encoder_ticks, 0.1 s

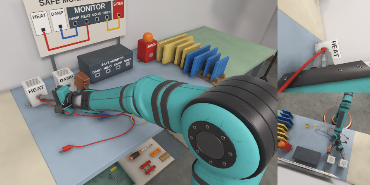R joints 15 5 121 119 41 -39, 815 -73 52, 92 34 -19, 20 -1 98, 12. Camera 166 212 579, 43 -66 -62, -82 -57 4
2221,2102,3423,3400,2511,1606,12

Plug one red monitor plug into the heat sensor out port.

2219,2107,3416,3368,2489,1606,6
